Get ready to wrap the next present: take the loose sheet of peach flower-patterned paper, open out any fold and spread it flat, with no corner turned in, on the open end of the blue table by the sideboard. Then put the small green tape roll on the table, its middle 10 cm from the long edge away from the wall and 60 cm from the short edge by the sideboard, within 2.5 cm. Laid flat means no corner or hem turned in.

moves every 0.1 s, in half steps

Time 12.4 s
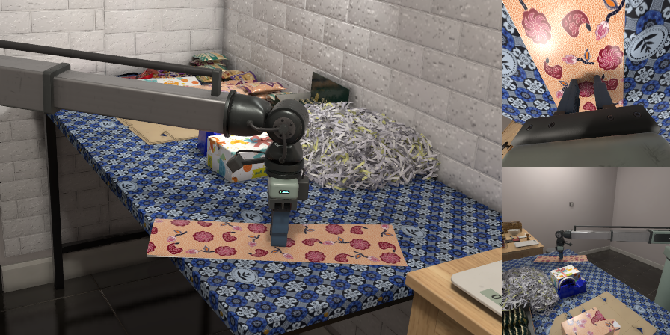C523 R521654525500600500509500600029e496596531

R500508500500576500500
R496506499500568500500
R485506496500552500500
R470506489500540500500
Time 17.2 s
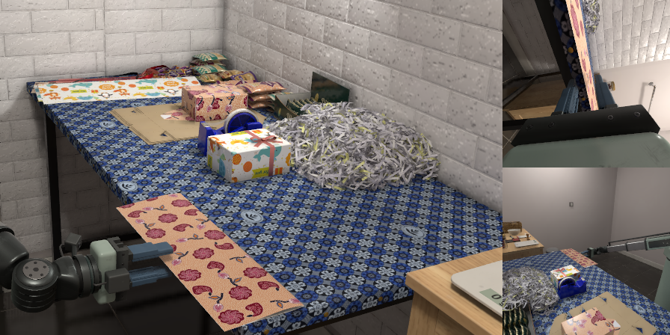C523 R472655506587504549503400502032e403645491

R500500500500500500494
hold
R500500500500500500494
hold
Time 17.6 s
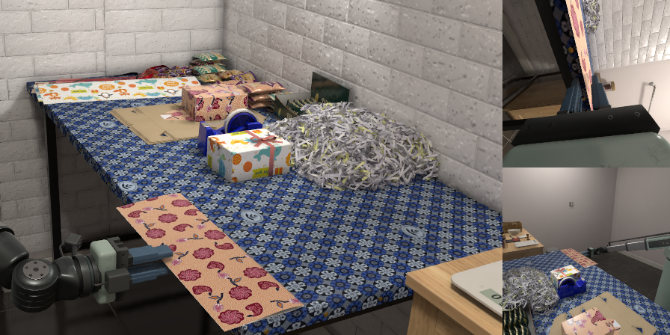C523 R472655506587504549503400502020e403645491

R500500500500500500494
hold
R500500500500500500495
hold
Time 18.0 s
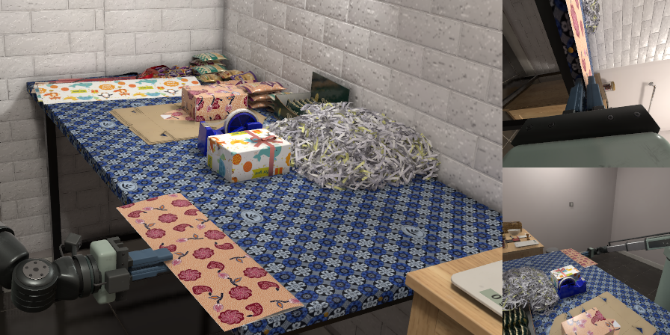C523 R472655506587504549503400502008e403645491

R500500500500500500497
hold
R500500500500500500497
hold
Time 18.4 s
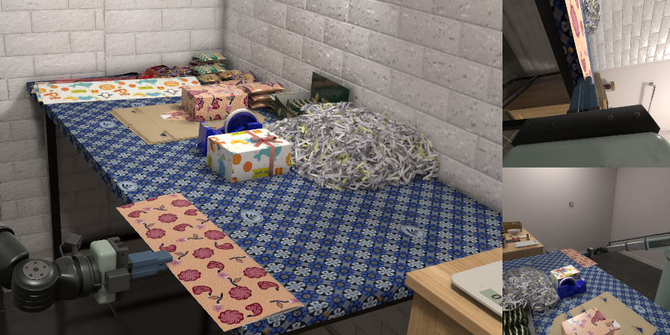C523 R472655506587504549503400502002e403645491

hold
R500500500500500500504
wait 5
R501486498494500511500
R501472498488500521500
R502462501484500528500
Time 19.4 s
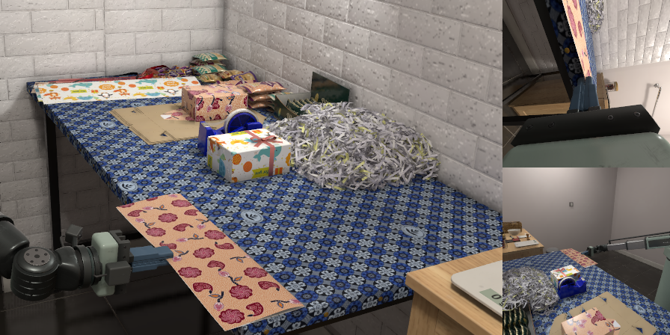C523 R473652506587512548511401506002e403638491

R505458504481500534500
R512452507479500540500
R517448511477500546500
R523448513476500547500
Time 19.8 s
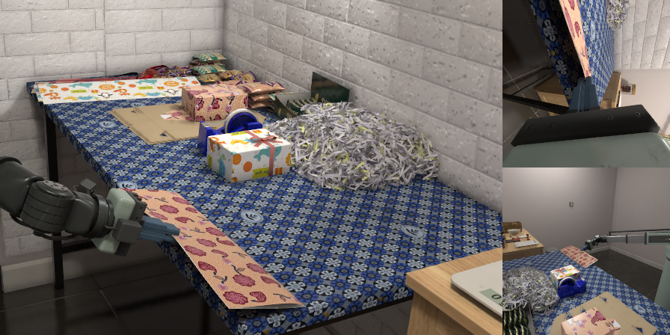C523 R475641507578544544539410521002e409613495

R527450514473500548500
R533454516473500548500
R535458517473500548500
R536466518474500546500
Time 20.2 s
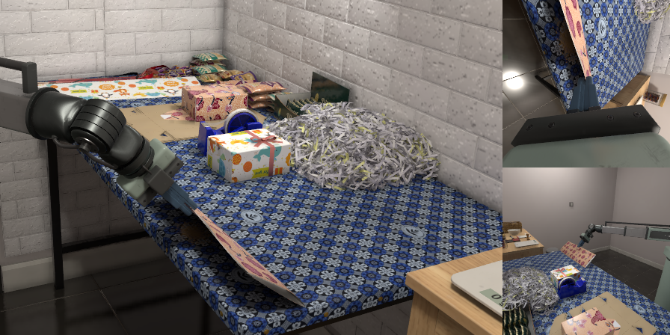C523 R482631511556576532567435537002e427587504

R538470519476500544500
R538476519479500540500
R535480520482500536500
R529488518484500531500
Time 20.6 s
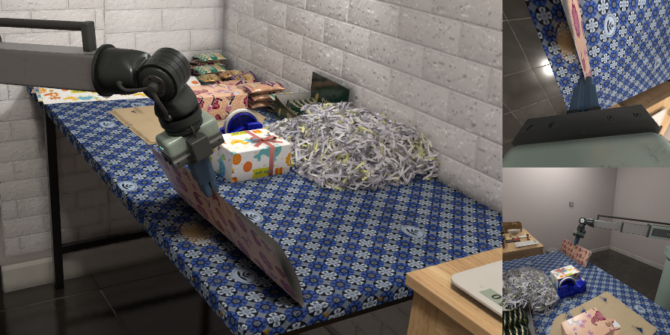C523 R489626515533592519581462545002e449573514

R525490514486500525500
R521494512490500520500
R515496507492500514500
hold
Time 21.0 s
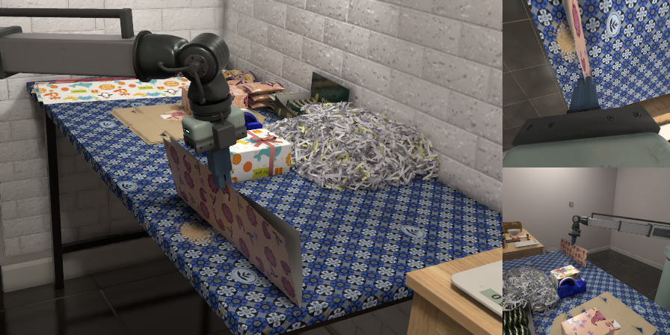C523 R494624518517598509586481547002e462569521

R502500501499500502500
hold
hold
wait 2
R500500500500500500524
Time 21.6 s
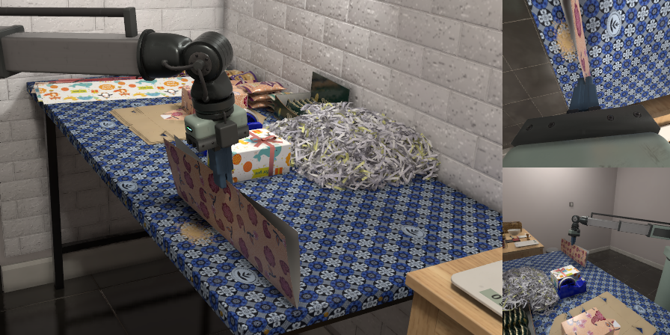C523 R494624518515599508586483548002e462569521

hold
hold
hold
hold
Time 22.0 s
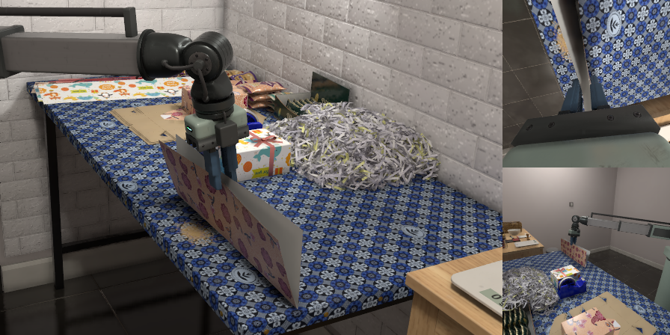C523 R494624518515599508586483548024e462569521

hold
hold
hold
hold
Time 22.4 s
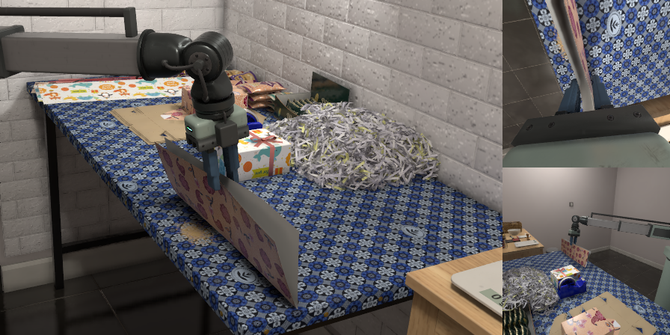C523 R494624518515599508586483548026e462569521

R500500500505500491500
R498498499512500481500
R496496499515500474500
R499496502516500469500
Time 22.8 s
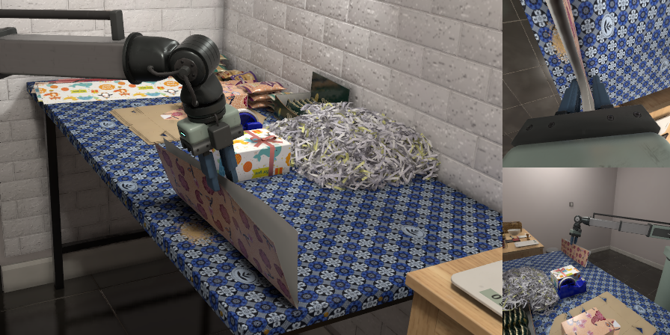C523 R494623518523596513584473546026e456571518

R498496499519500466500
R500496497519500466500
R498494499519500466500
R496494499517500468500
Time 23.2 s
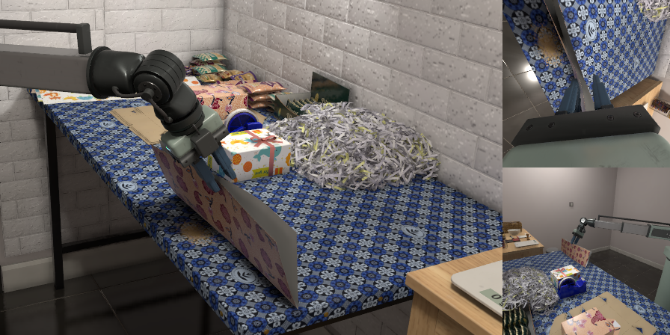C523 R494622518548583527573445540026e443576512

R496496499516500467500
R498498499516500467500
R497496498519500466500
R497496498519500466500
